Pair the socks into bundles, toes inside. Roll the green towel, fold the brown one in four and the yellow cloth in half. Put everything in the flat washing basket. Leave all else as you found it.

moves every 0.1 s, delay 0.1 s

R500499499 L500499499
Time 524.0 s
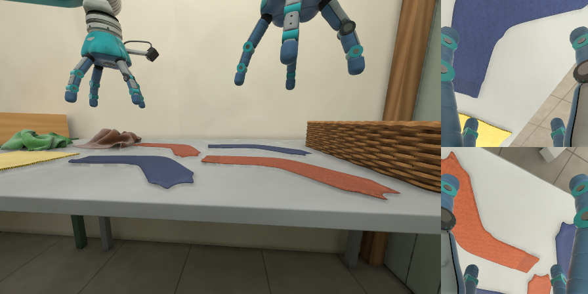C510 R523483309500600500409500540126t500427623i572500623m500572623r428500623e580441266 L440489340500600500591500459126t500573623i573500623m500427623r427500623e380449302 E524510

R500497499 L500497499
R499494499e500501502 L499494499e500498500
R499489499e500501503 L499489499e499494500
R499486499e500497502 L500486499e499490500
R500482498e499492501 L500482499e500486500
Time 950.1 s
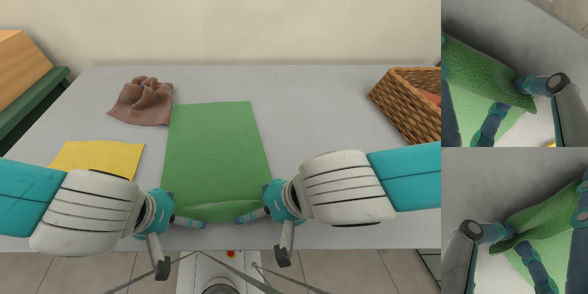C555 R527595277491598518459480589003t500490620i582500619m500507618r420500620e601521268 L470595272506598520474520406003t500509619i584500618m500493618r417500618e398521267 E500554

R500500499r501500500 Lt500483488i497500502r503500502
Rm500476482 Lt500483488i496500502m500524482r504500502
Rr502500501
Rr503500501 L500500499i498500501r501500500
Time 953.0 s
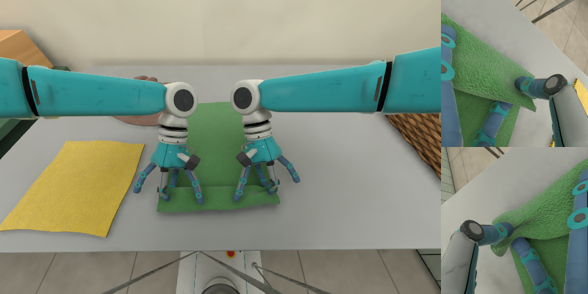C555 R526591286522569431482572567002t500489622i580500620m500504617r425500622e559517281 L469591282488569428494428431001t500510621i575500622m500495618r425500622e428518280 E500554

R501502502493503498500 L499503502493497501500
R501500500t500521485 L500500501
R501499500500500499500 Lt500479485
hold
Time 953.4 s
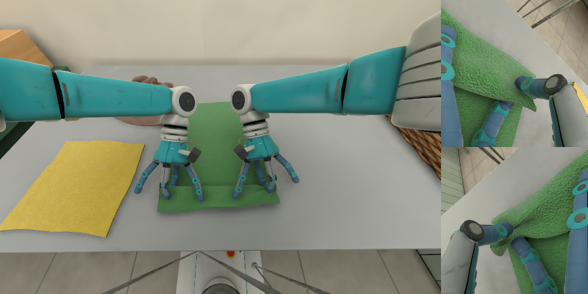C555 R526592287521563425486578561002t500489622i580500620m500504617r425500622e550516280 L470592283490563423497422437001t500510622i575500622m500496618r425500622e434519280 E500554

hold
L500499499500500500500
R500499500501501501500 L500499500501499499500t500480486m500521483
R500498501504503503500 L500498501504497498500t500481487m500521485
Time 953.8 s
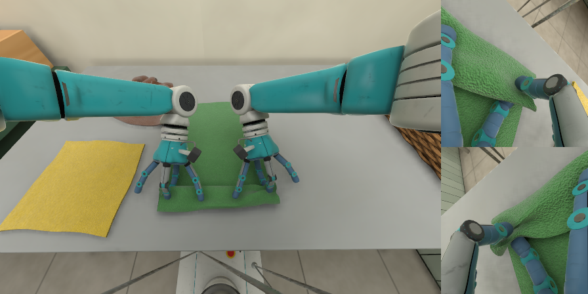C555 R526592288521563426486577562002t500489622i580500620m500504617r425500622e550516280 L470592283491563423497423437001t500510622i575500622m500496618r425500622e433519280 E500554

R500496502506504504500t500518488m500482487 L499496502506496497500t500485490m500516489
R500495502506505505500t500516490m500485490 L499495502506496496500t500487492m500512492
R500496502506505506500t500515491i507500496m500486491r499500500 L499496502506495495500t500488493i501500499m500511493r499500500
R500496502506505505500t500509495i505500497m500494497r491500496 L499497503507495496500t500494496i509500495m500504498r491500496
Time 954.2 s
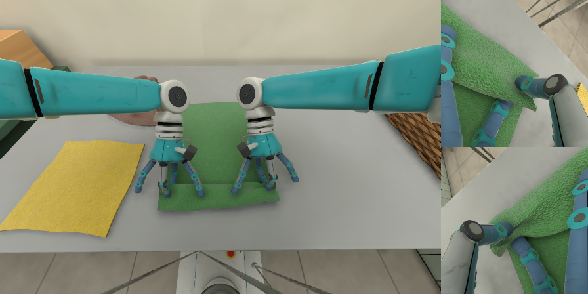C555 R526591289511571431485570570003t500489622i581500620m500505618r424500622e565517282 L469591284499570429497429430002t500510622i575500622m500495618r425500622e423519279 E500554

R500497503505505505500t500499500i510500493m500507504r485500491 L499497504506495496500t500503500i516500490m500493503r485500491
R500497504505504505500t500495501i513500490m500512505r487500492 L500497504505496496500t500506501i515500490m500488504r484500490e484496500
R501497505504503504500t500492501m500516505r489500492e515497502 L499497505505497497500t500509501i511500492m500485504r487500490
R501497506504503504500t500492501r491500493 L499497506505497497500i507500495m500488503
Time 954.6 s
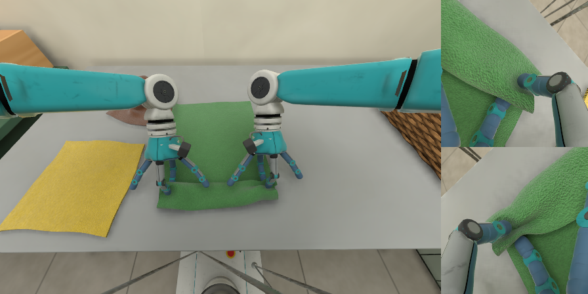C555 R526590291502576435485564575017t500484623i593500612m500515622r410500613e573517282 L469590287507576435497435424018t500516623i590500613m500485622r407500612e416517279 E500554

R501498506504503504500t500494500m500508501 L499498505505497497500t500506500m500492501r497500497
R500498504505503504500t500497500 L499498503505497497500t500503500i503500498r498500498
R500497502506503503500i501500499 L500497502507498497500i502500498m500499500r498500498
R501496500510501503500 L500496500510499498500
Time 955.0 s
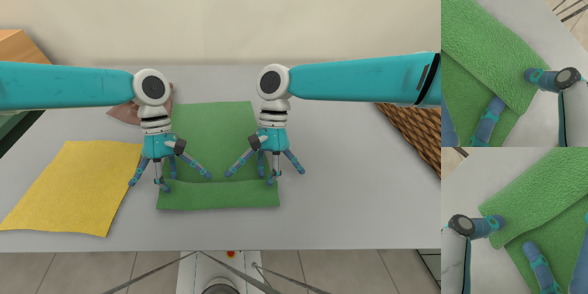C555 R526590293495581441485557580031t500478623i596500609m500522623r404500609e579516282 L469590289513581443498442418031t500522623i595500609m500478623r408500612e410517278 E500554

R501495498513499504500 L500495498513501498500i501500499r498500498
R501493497514498504500 L499493497514502498500r496500496
R500491497514498503500 L500491498514502499500
R500491497513498503500 L500491498514502499500
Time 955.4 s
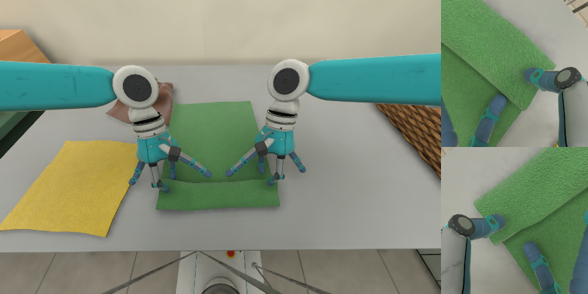C555 R526588293492591459481539590031t500478623i595500610m500522623r404500609e590516280 L469588289514590460495460408031t500522623i596500608m500478623r408500612e402515276 E500554

R500491497513498504500t500499500m500501500 L500491497514502498500t500501500m500499500
R500492497514499504500 L500492497514502498500
R500493497514499503500 L500493497515501499500
R501495496514498503500 L500494496515501499500
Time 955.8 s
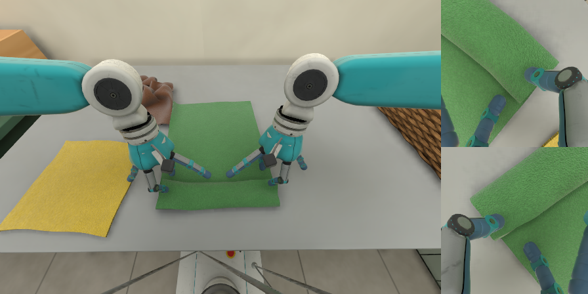C555 R526585293487597478477519595033t500477623i595500610m500523623r404500609e598515277 L469585288515597480492481402032t500523623i596500608m500477623r408500612e396514274 E500554

R501496496513497503500t500499500 L501496495513503499500m500499500
R499497495511496501500 L501498494510505500500
R499499493509495500500m500501500 L502499493509505501500
R498499491508494500500 L502499491509505502500
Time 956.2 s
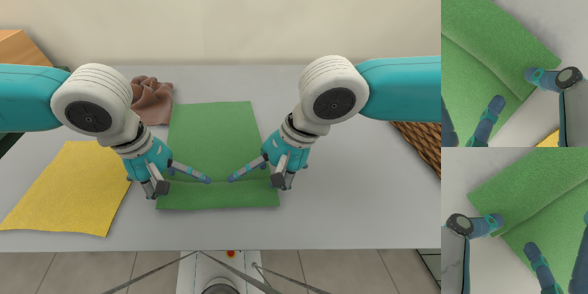C555 R526584291486599494471502596034t500476623i595500610m500523623r404500609e602515275 L470584287515599496487498401033t500523623i596500608m500477623r408500612e393514272 E500554

R498499489509495499500t500499500 L503499487509506502500t500501500
R498500488509495499500 L503500485509506502500
R497501486509494499500m500501500 L504501484509506502500
R497502485509494499500 L504502484509506502500
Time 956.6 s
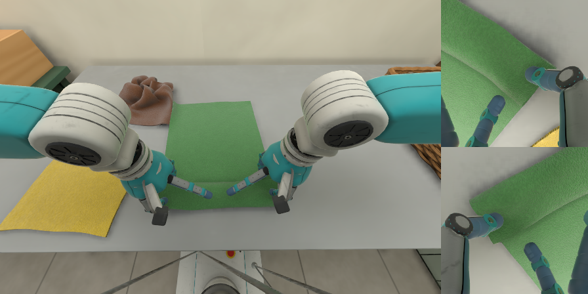C555 R525585286487599506463490592035t500476623i595500610m500524623r404500609e602517273 L471585281512599508478510403034t500524623i596500608m500477623r408500612e394517270 E500554

R498502488507496500500 L504502486507504502500
R499500494503498500500 L502501492503502501500
hold
hold
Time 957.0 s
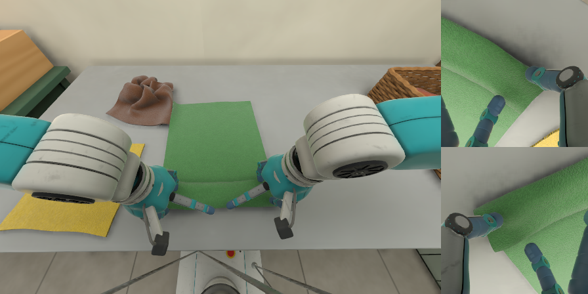C555 R524585283487598511460484590036t500475623i595500610m500525623r404500609e602518271 L472585278511598514474516405034t500524623i596500608m500477623r408500612e395519268 E500554

hold
R500504493502500500500t500501500m500499500e500502498 L500503496502500500500t500499500m500501500
R500509487503500500500 L500508493503500500500
R500511487503500500500t500504499i501500499m500493498r501500501 L500510493503500500500t500496499i499500501m500506498r496500497
